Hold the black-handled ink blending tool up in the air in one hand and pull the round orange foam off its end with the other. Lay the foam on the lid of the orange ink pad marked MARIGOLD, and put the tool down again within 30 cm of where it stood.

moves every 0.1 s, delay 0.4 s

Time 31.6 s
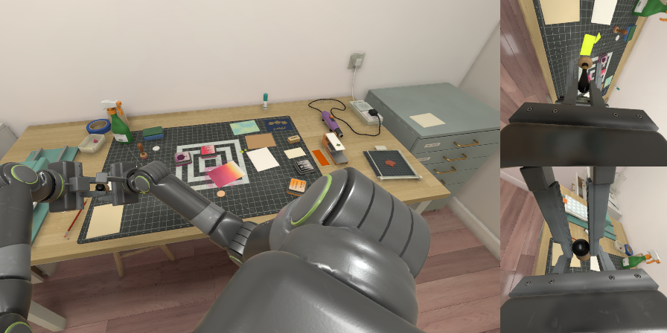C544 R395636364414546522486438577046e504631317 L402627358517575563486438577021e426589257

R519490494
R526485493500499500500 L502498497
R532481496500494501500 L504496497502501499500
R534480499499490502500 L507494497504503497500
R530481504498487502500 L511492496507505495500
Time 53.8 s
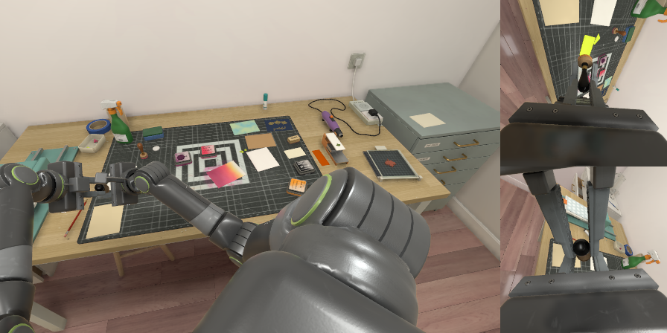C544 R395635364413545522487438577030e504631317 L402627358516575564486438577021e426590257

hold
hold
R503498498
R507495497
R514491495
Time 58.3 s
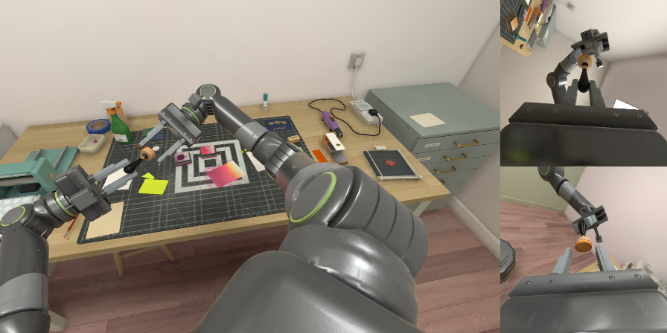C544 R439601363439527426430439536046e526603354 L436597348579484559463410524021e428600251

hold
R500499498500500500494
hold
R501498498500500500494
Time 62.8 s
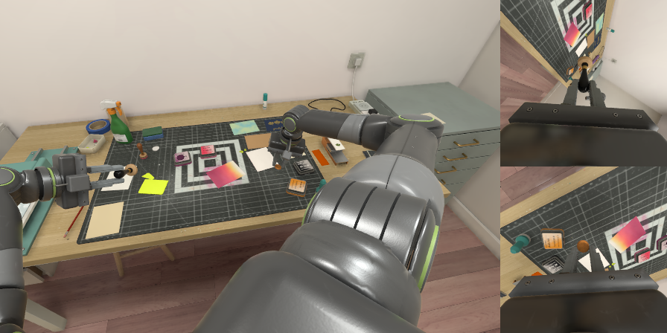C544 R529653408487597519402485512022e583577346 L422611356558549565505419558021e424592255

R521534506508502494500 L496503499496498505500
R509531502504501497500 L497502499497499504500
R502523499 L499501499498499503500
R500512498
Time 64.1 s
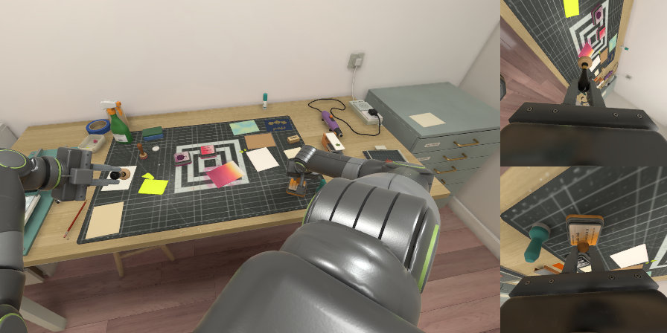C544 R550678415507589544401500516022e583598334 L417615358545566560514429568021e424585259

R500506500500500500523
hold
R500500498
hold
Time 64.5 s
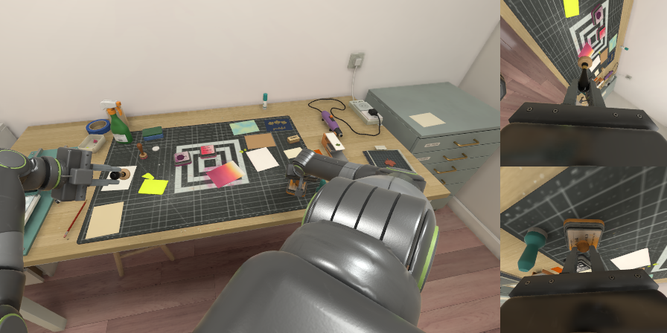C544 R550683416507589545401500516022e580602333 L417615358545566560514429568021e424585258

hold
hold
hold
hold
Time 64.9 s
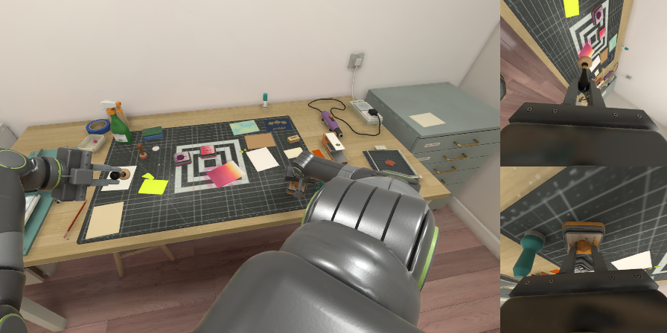C544 R550685416507589545401500516036e579604333 L417615358545566560514429568021e424585258

R500492499500500500504
R500483499
R499471498
R497461497500501501500
R486458491500503506500
R473461483499505510500
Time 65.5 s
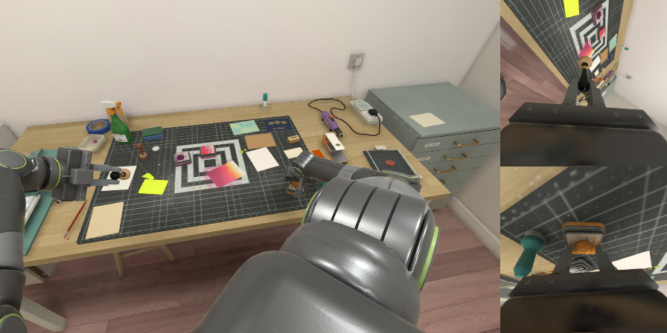C544 R550684416507589544401500516045e579603333 L417615358545566560514429568021e424585258

R464466478498507513500
R459471475498508515500
R456476474498508516500
R455478474498508516500
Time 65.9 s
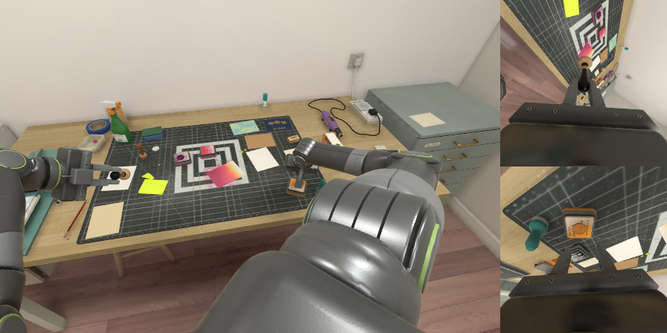C544 R547669414505589544402496518049e586590337 L417615358545566560514428568021e424585258

R455478473498509516500
R455479473498509516500
R455479474498508517500
R456479474498508517500
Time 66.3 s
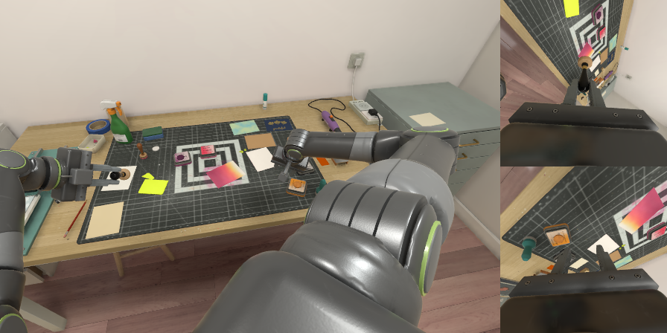C544 R529656404490590542407476529049e589579340 L417615358545566560514429568021e424585258

R456478474498508516500
R455478474498509516500
R455479474498509517500
R456479474498508517500
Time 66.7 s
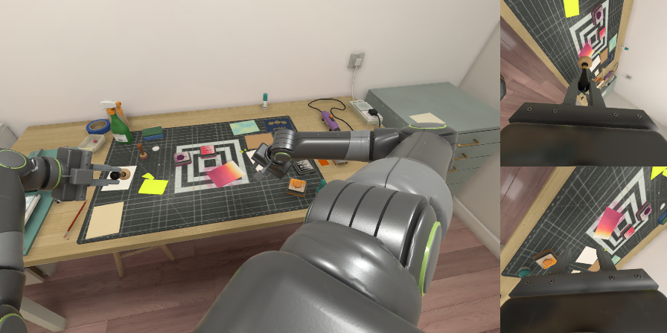C544 R509647393474587542421456542049e588578341 L417615358545566560514429568021e424585259

R456478474498508516500
R456477474498508516500
R456478474498508516500
R456478474498508516500
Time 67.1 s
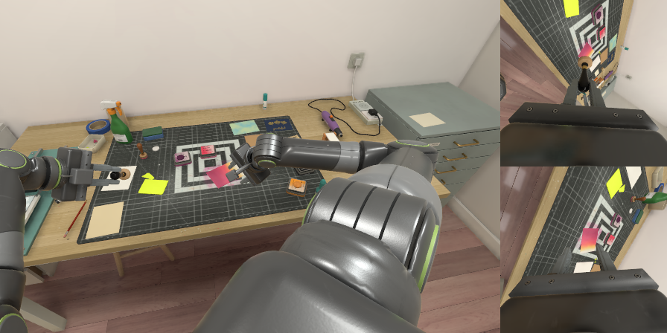C544 R489638382458580544441440553049e583590340 L417615358545566560514429568021e424585259

R456478474498509516500
R456478475498509516500
R455478476499508516500
R455480477499508516500
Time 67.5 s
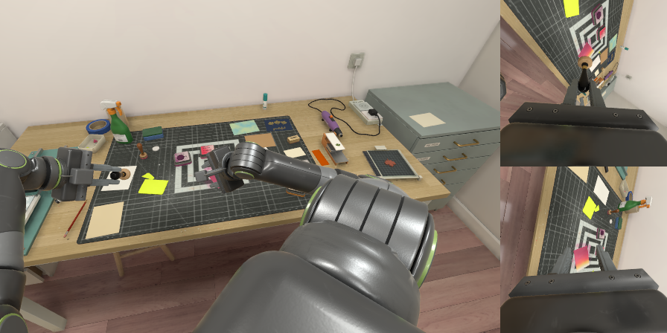C544 R469628371446569547464430561049e568612334 L417615358545566560514429568021e424585259

R453482480498508516500
R452486486498508514500
R458497499499505510500
R466507510500502505500
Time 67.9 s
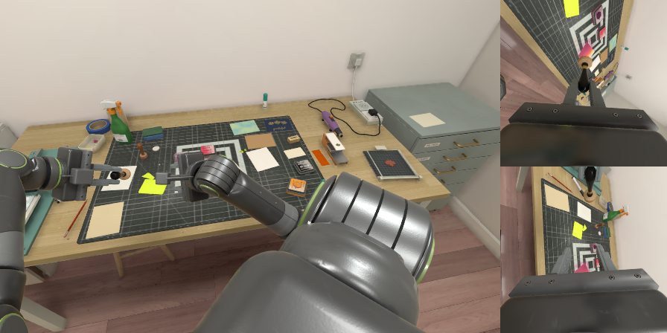C544 R449619361437556554491426567049e539634317 L417615358545566560514429568021e424585259

R478510514500501502500
R488507510
R496503504
hold
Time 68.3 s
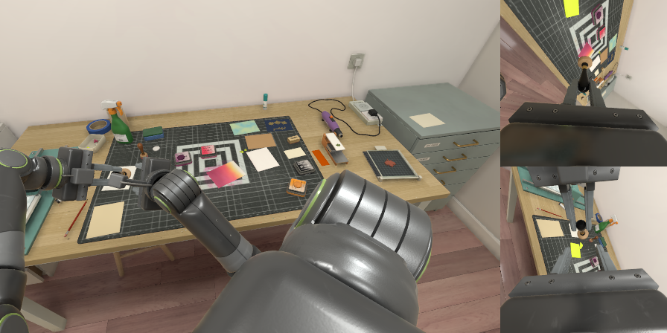C544 R429614356433544559513428568049e513639298 L418615359545566560514428568021e425585260

hold
hold
hold
hold
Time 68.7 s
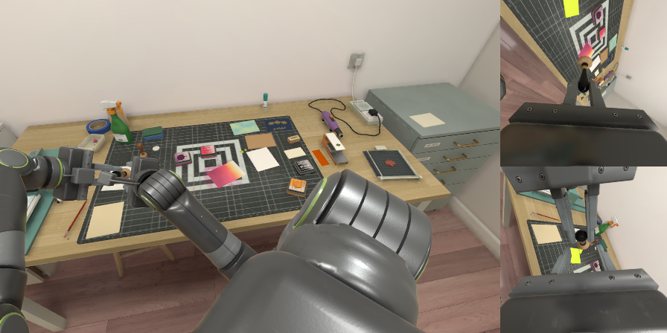C544 R422617361433543560515429568049e510638300 L418615358545566560514429568021e425585259

hold
R501500499
hold
hold
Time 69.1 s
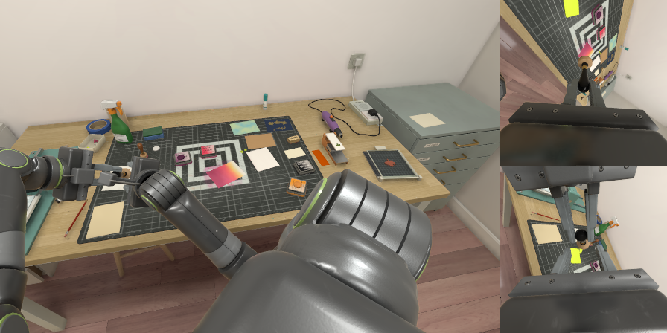C544 R422617361433543560515429568049e510638300 L418615358545566560514428568021e425585259

hold
R497500501
R494502503
R490505506
R487507509
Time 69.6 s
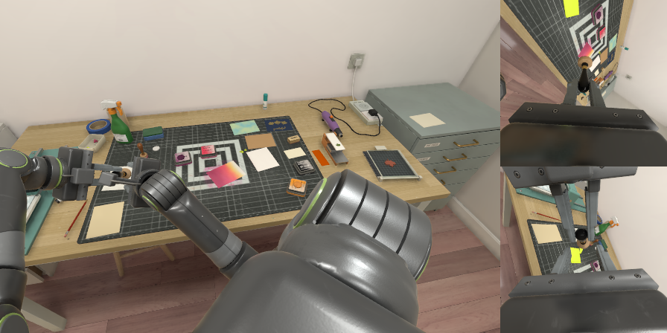C544 R422618361433543560515429568049e510638300 L418615358545566560514428568021e425585259

R487506509500499500500
R490504506
R494503504
R496502502
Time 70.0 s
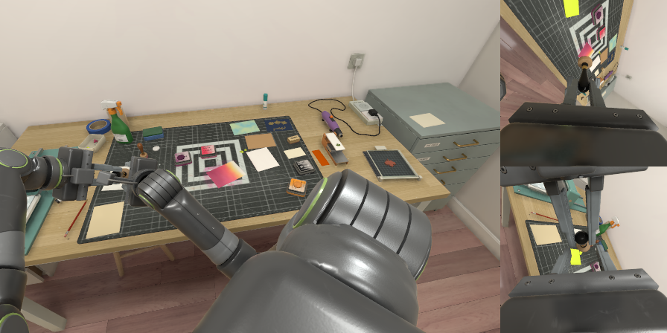C544 R419620364433544560515429568049e509638301 L418615358545566560514429568021e425585259

R497500500
R499499499
hold
R501499499500500500494
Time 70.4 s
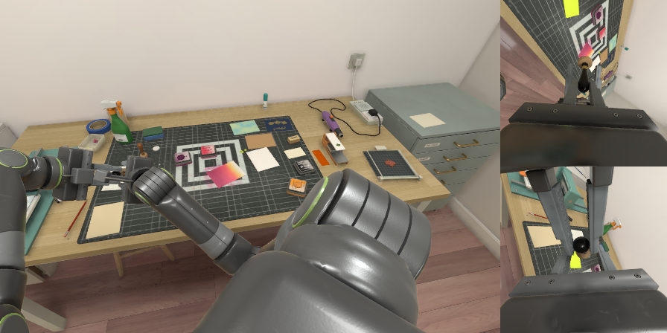C544 R415622367432544559514429569049e507637304 L418615358545566560514429568021e425585259

hold
hold
hold
R500499498500500500494
hold
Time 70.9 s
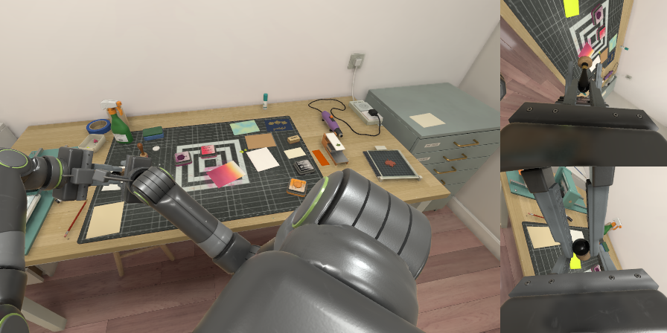C544 R414622367432544559514429569049e507636305 L418615358545566560514429568021e425585259

R500499498500500500494
hold
R501499498500500500494
hold
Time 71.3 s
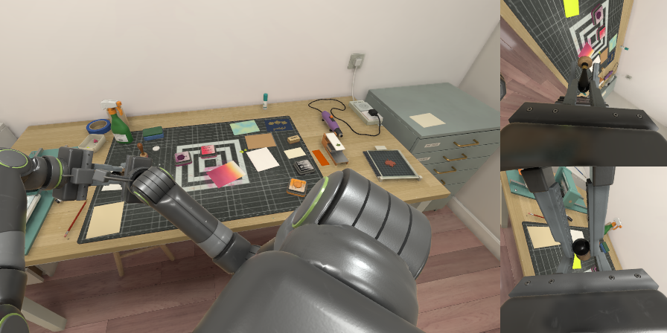C544 R414623367432544559514429569037e507636305 L418615358545566560514429568021e425585259

R501498499500500501494
hold
hold
R500499498
hold
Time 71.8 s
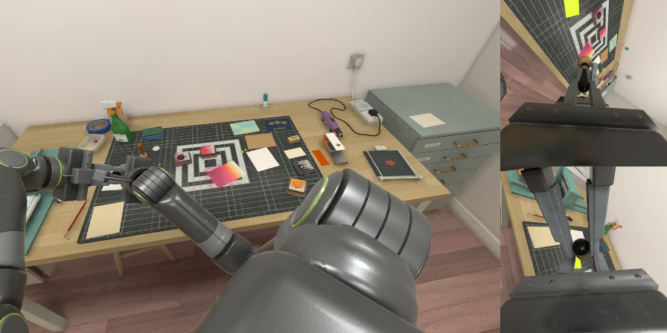C544 R414623367432544559514429569031e507636305 L418615358545567560515429569021e425585259

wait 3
R500498498
hold
hold
L501499498500500500523
hold
R501498498501500500500
hold
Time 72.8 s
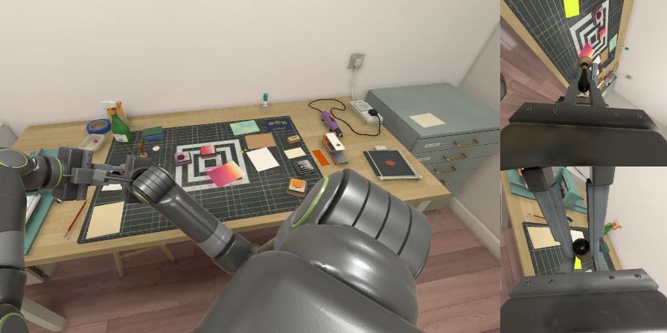C544 R414622367432544559514429569031e507636305 L418615358545567560515429568021e425585259

hold
hold
L500497495
L498494492
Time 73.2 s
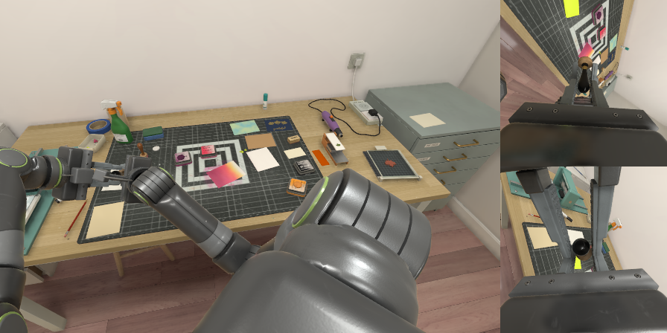C544 R414622367432543559514429569031e507636305 L418615358545567560515429569035e425584259

L494489487
L490482482
R502500500499501500500 L487477479
R506503502498502501500 L486477478
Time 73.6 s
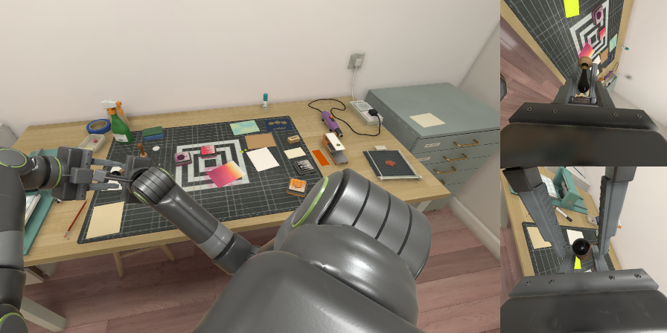C544 R414622367432543559514429569031e507636305 L417614358545567560515429569044e425585259

R514508507496505501500 L488481481
R522513514493508502500 L492487486
R528517519490510503500 L497492492
R533521521488511503500
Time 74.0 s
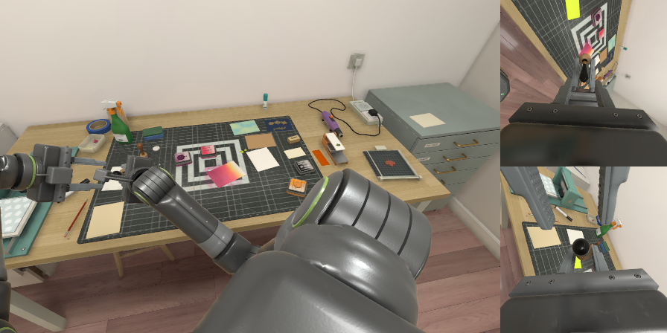C544 R415623368432544559515430569031e507636305 L412606351544567560515429569044e422589256

R535522522488512504500
R536522522488513504500
R536522522488513503500
R535522521488512503500
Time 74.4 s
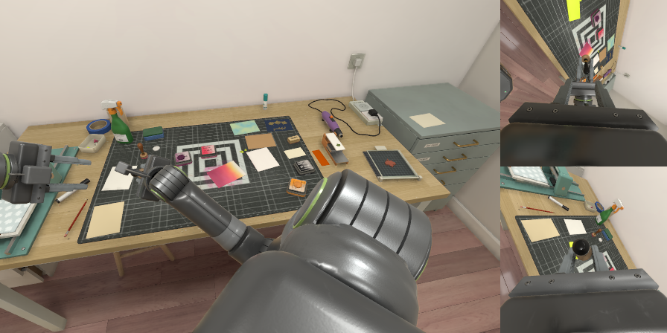C544 R425630375438549562527439575031e515637310 L409601346545567560515429569044e420590254

R535522521487512503500
R535522522487512503500
R535523522488513504500
R535522521488513504500
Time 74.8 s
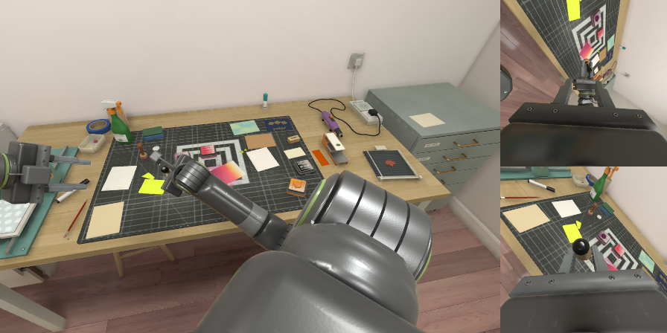C544 R441640385448558563545456578031e529634318 L409601346545567560515429569044e419590253

R535522521488512503500
R535523521488512503500
R535526520488512503500
R534529520488512503500
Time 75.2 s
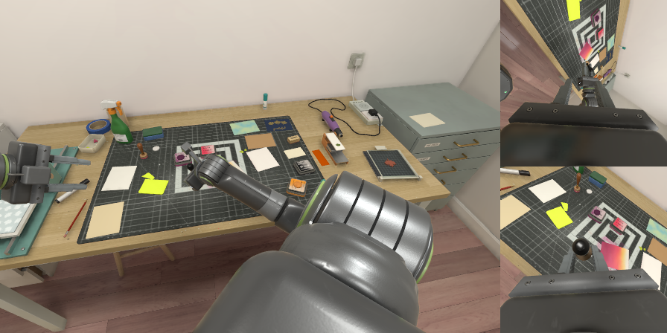C544 R456651395456567560562474575031e542629326 L409601346545567560515429569044e419590253

R529534518490511503500
R523539514492509503500
R515539508495506502500
R507536502
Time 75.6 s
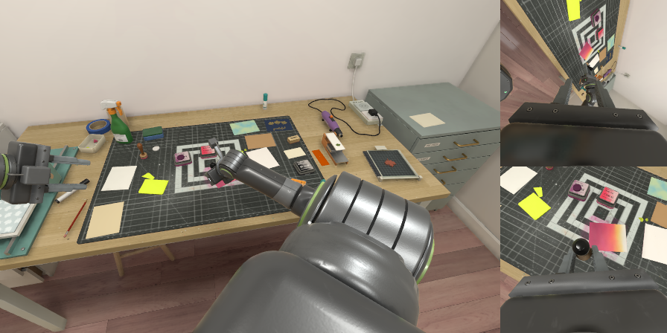C544 R471663405463576553575491565031e551622332 L409601346545567560515429569044e419590253

R502528498
R500518498
R500511498
R500508499
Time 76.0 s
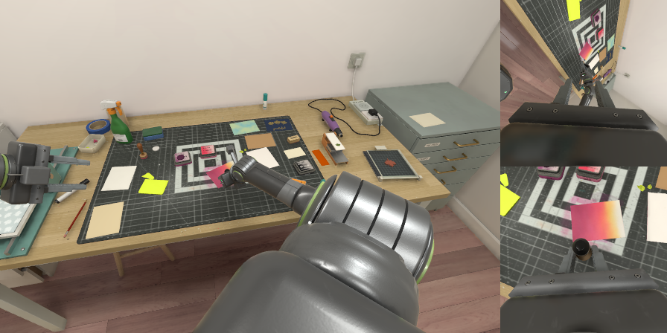C544 R480680411466580549583501556031e550622333 L408601346545567560515429569044e419590253

R500505499500500500520
R500501498
hold
hold
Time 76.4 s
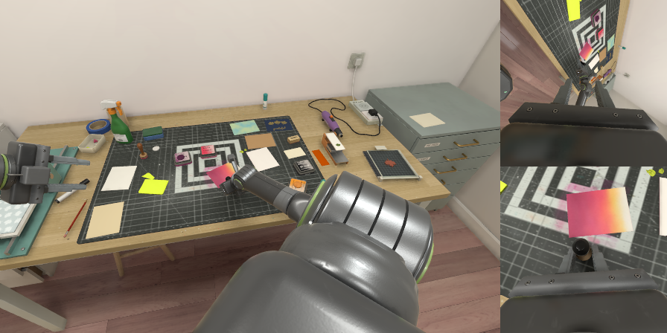C544 R480689411466580549583501556031e546625331 L408601346545567560515429569044e419590253

hold
hold
hold
hold
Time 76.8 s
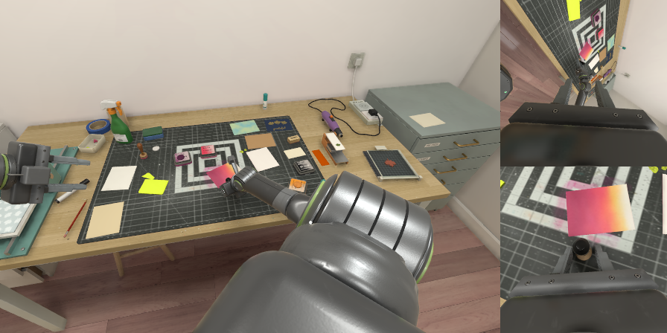C544 R480690411466580549583501556050e545625330 L409601346545567560515429569044e419590253

hold
hold
R500498500
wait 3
R503493495
R506487491
R509477486
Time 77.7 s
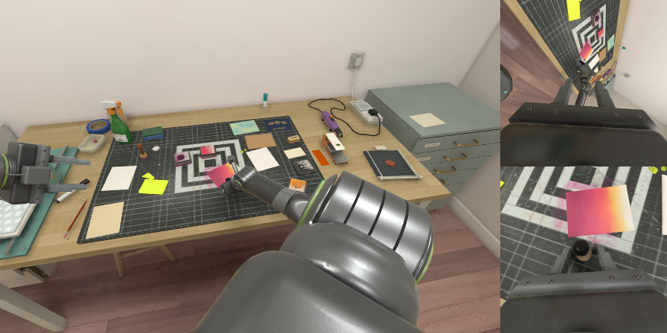C544 R480690411466580549583501556051e545625331 L409601346545567560515429569044e419590253

R513469481
R514466479
R513468479
R510475484 L500499498
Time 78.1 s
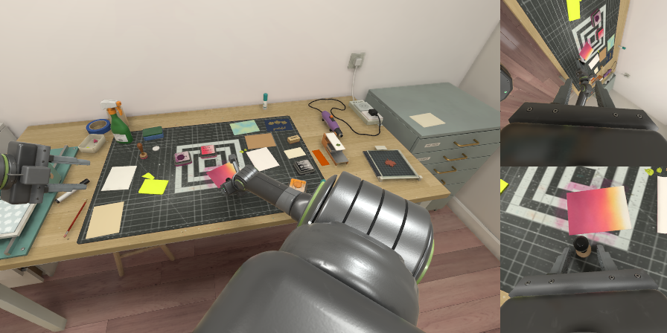C544 R482686409466580549583501556051e549625330 L409601346545567560515429569044e419590253

R506484490
R502492495
hold
hold
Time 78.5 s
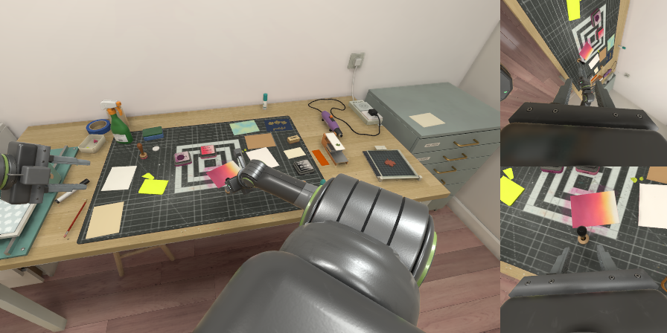C544 R487672401466580549583500556051e562620329 L408601346545567560515429569044e419590253

hold
hold
hold
hold
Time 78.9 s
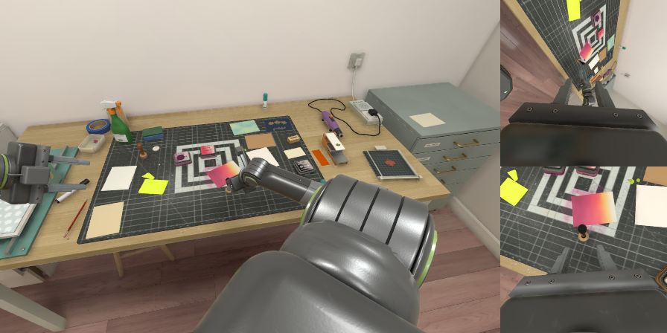C544 R489669399466580549583501556051e566618329 L408601346545567560515429569044e419590253

hold
hold
hold
hold
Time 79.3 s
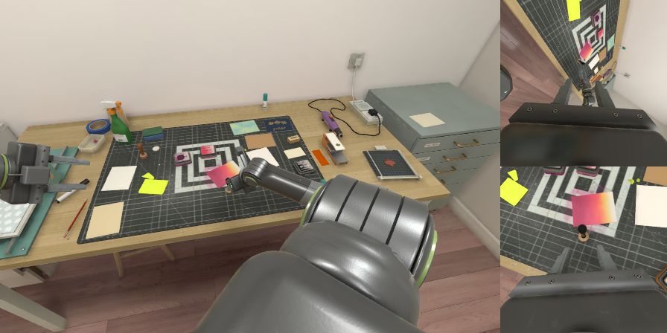C544 R489669399466580549583501556051e566618329 L408601346545567560515429569044e419590253

hold
hold
hold
hold
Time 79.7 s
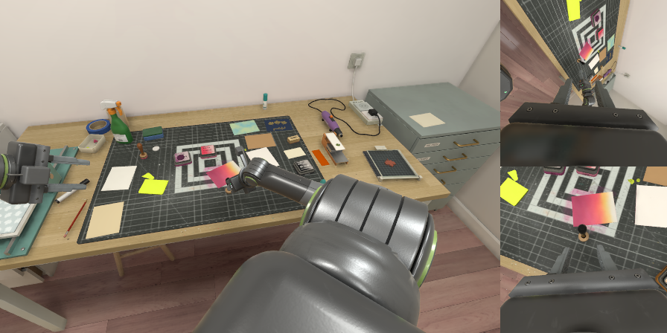C544 R489669399466580549583501556051e566618329 L408601346545567560515429569044e419590253

done
